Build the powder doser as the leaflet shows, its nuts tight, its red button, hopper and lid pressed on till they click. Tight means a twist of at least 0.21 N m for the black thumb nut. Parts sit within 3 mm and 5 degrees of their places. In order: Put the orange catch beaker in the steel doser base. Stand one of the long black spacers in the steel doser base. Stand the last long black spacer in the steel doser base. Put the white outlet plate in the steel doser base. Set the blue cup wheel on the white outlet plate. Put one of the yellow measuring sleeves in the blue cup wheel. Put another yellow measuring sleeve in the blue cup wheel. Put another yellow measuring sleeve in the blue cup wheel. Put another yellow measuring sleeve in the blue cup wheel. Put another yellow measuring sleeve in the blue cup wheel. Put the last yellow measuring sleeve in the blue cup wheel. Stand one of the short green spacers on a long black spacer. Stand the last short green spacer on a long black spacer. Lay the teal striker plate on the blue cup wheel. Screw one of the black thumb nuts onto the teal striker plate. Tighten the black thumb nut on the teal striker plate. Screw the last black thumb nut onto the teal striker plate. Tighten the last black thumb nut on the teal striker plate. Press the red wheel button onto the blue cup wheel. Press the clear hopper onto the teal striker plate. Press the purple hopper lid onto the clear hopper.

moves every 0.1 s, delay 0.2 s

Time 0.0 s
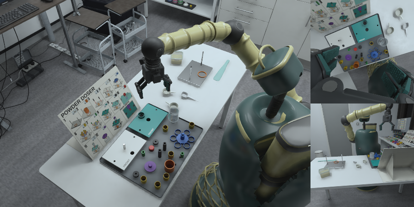C548 R498706449501600500594500535112e592676518

hold
B499500504
B496500513
B492500526
R500500498 B489500538
R500500498 B486499549
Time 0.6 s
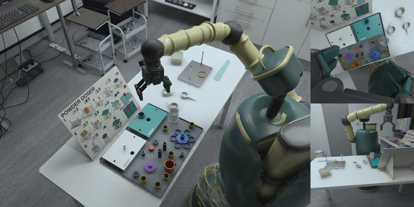C548 R497706442501600500592500538112e588677515

B483499559
R500500498 B481499565
B479499570
R500500499 B478498574
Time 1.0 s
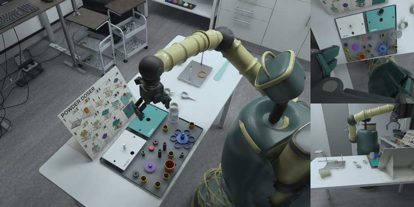C548 R497706411501600500584499554112e574676500

B478498574
B478499570
B480499566
B482499561
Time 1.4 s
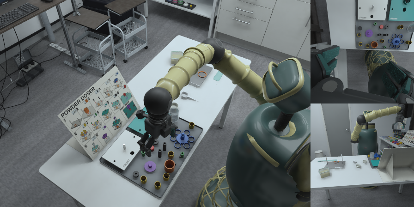C548 R505706373501600500570499571112e560676476

B484499552
R500499501 B487499541
R500499502 B491500530
B495500517
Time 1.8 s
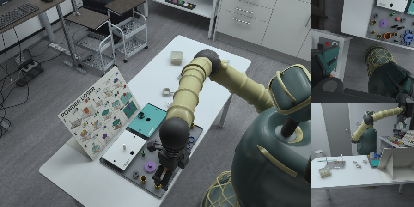C548 R516706347500600501557499582112e553676458

R499500502
R500500502
hold
hold
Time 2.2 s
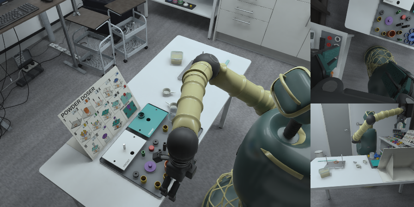C548 R518706343500600500555499584112e552676455

hold
R500500500
R499501500500501501500
R498502499499502503500
R496503499498503504500
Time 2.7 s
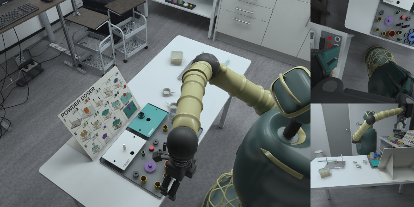C548 R518706343500600500555500583112e552676455

R495505499498504506500
R494506499498504507500
R493506499497505508500
R491507498496506510500e507492510
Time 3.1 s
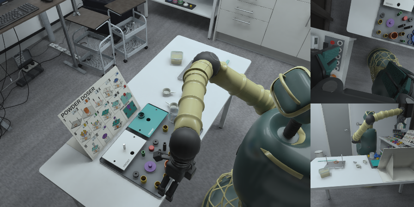C548 R516708343491600498560507580112e553675457

R490507498495506511500e508490511
R490507498494506512500e508492512
R489507498493505513500e508492514
R490507498492505513500e509491515
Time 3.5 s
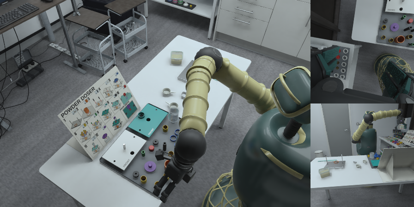C548 R511712342475596492564523573112e556672462

R491506498491504514500e511490516
R493506498490503514500e512490517
R494505498489502514500e512490518
R496504497488500513500e513489518
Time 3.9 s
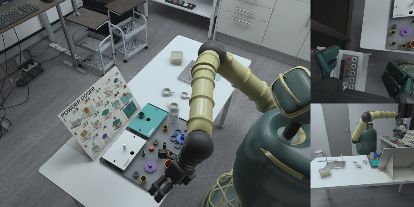C548 R507715341455588483562545564112e561668468

R499503496487498512500e514489519
R502500495486496512500e515489518
R503497493486494512500e516489518
R504493491486492511500e516490516
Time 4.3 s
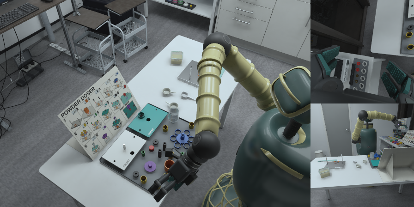C548 R506716339440572466550567555112e567663476

R504487489486490510500e516490514
R503482488486488510500e515489512
R503479487488486510500e514489509
R503477486490484511500e514490506
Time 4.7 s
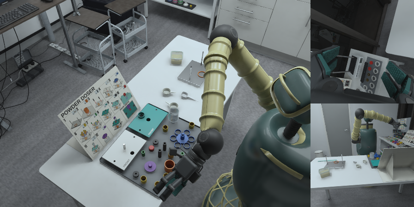C548 R507711335436552444530584544112e574658481

R504479486493483512500e513490503
R506483487496481512500e512490501
R508490490499480512500e511491499
R509500494503480511500e511491497
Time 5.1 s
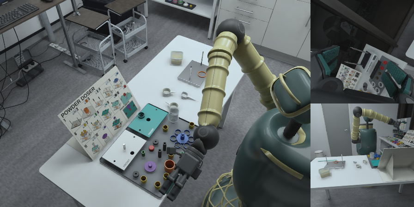C548 R509702328445535424504592539112e580652482

R511509498507480510500e509491496
R512516502510480509500e509491495
R512523508512481508500e509491494
R511529514515482506500e510491493
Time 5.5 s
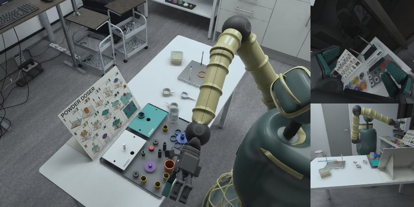C548 R514705327465536413477586545112e585648481

R510531519517483504500e511490492
R508534525518484503500e511490491
R507534530520486503500e511490491
R504534535521488502500e510491491
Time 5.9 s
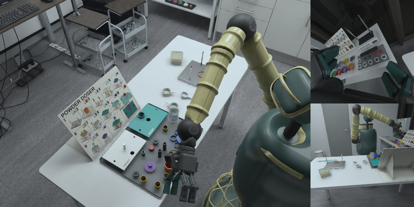C548 R519719336484554417458572555112e589645479

R502533539521489501500e510491491
R500530542522491500500e510491491
R498527544522493500500e510492491
R497523545522494500500e509492491
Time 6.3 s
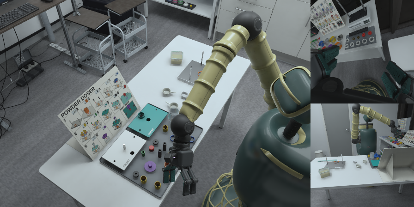C548 R520734353495577436446552566112e593642476

R496519546521495500500e508492491
R495516545520497500500e508493492
R496513544519498500500e508494492
R496509541518498500500e507494492
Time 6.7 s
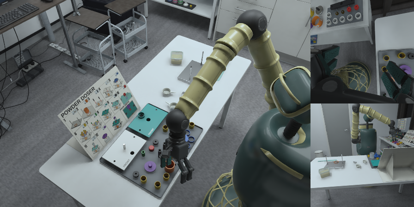C548 R519743374499593462441530575112e596639474

R495506538516499500500e506495493
R495504533515499500500e505496493
R496502530513500500500e504496493
R497501525511500500500e504496494
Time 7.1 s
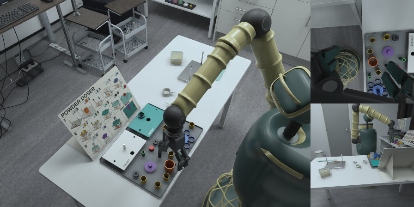C548 R517746391500599485439512578112e598638473

R497500519509500500500e503497495
R497500514506500500500e502498496
R498499509504500500500e502498497
R500499504e501499498
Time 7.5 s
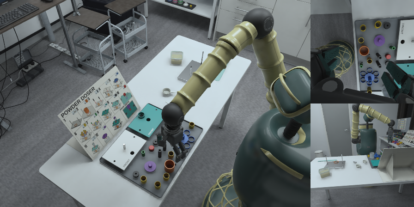C548 R516746401500600498439502579112e600636472

Re501500499
R500500500
hold
hold
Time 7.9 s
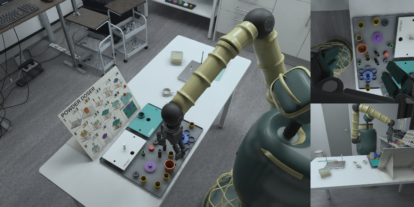C548 R516746402500600500439501579112e600636471

hold
hold
R500500499
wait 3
R500508499501500500460
R500519499501500500460
R500533500500500500460
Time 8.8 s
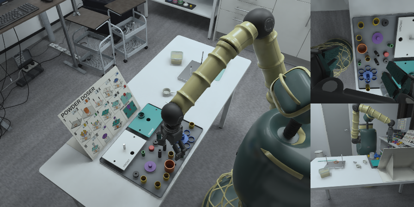C548 R516747402500600500439500579109e599636470

R500542501499500501468e482509496
R500547500e478511494
R500545499500500500500e479511491
R500535500e484509491
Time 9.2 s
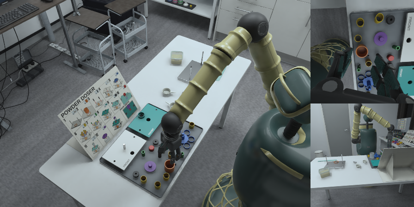C548 R516765401500600500439500579060e592640468

R501523500e490506494
R501511501
hold
hold
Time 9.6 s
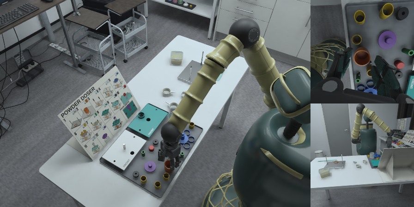C548 R516776402500600500439500579060e586643465

hold
hold
R500505500500501500500
R501511500
R501516499
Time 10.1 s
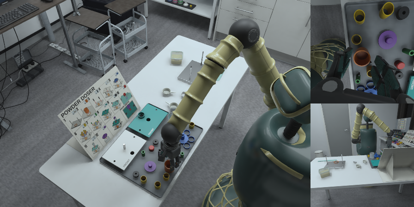C548 R516777402500600500439500579060e586643464

R500517499
R500515500
R500510500
R500504500
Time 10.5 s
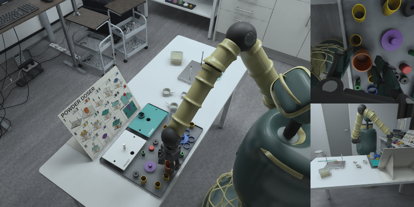C548 R516784401500600500439500579060e583646462

R501501500
R501500500500500500481
R500500500
hold
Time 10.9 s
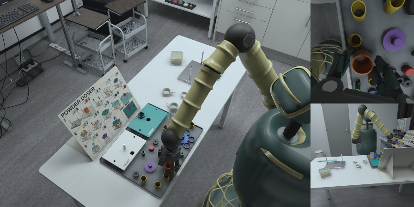C548 R516785402500600500439500579055e582646461

hold
R500498500
R500491500
R500481500500500500492
R501473502
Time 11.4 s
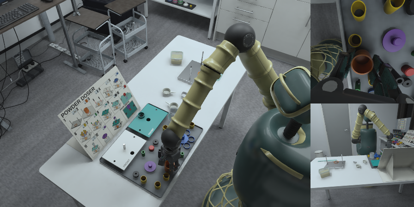C548 R516784402500600500439500579046e583645462

R502470505e516491515
R505476514500501500500e517492520
R508483525
R512487536500501500500
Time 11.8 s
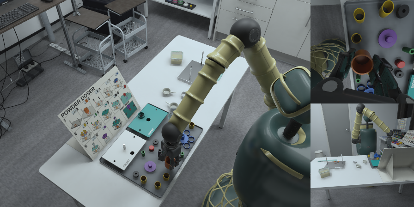C548 R517773403500600500440500580046e590641468

R515489544
R517489548500501499500
R517489549500502499500
R517489550501502500500e533497536
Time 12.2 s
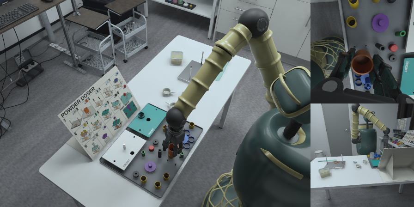C548 R523767420499600499441500581046e602638482

R518489550
R517489550501501499500
R517488550501502499500
R517489550
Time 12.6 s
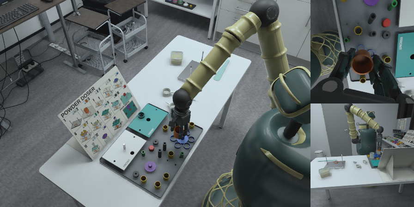C548 R531762443499600499443500582046e618637498

R517490551501502500500e537506532
R517493551
R517498551501501499500
R517501551501501499500
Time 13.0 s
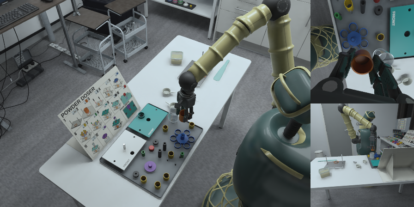C548 R538758465499600499445500583046e635640513

R517503552501502500500e532512526
R517503552501502500500e532513525
R517504551e530514523
R517504551501502499500e530515521
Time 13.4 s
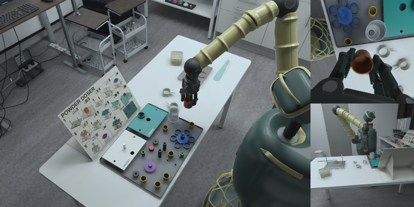C548 R546758488500600499447501585046e649646525

R517504552e530515520
R517504552501502500500e529516518
R516504551e528516517
R517504551502501500500e527517516
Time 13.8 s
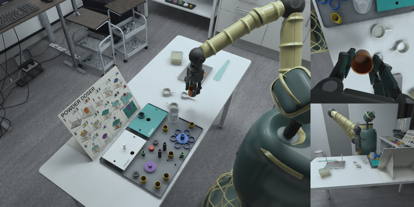C548 R554760511500600498448501586046e663653535

R517504552502502500500e526518515
R517505552
R517506552501501499500
R517508551501502499500e520519512
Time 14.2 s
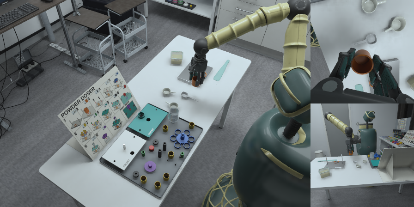C548 R562763533499600499451500587046e676662543

R516511550e518520513
R516514549501502500500e515519512
R514516544e512517510
R511514534e507513508
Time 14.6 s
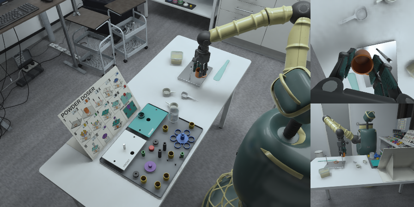C548 R570767556500600499452501588046e685671549

R507510523e504508505
R503504511e501503502
R500500502501501500500e499500500
Re499499499
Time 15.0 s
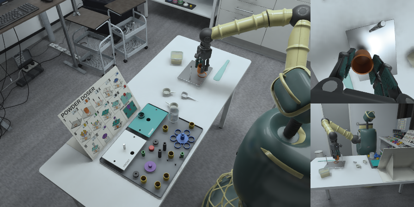C548 R574773569500600499453501588046e687676551

R500499500
R501501500
R504507501
R507514502
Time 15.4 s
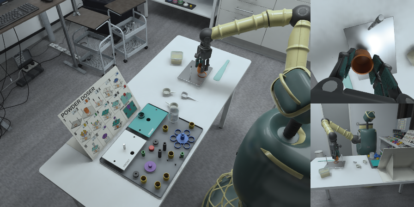C548 R574773569500600500454500589046e687676551

R507516502
R505514501
R502511500
R500507500501500499500e497503503
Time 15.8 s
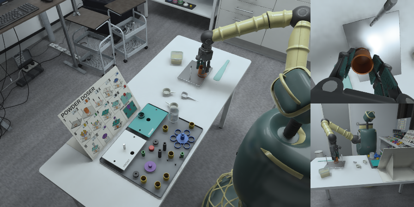C548 R577779570500600500454500589046e689678552

R500504500e498502502
R500501499500500500500
hold
hold
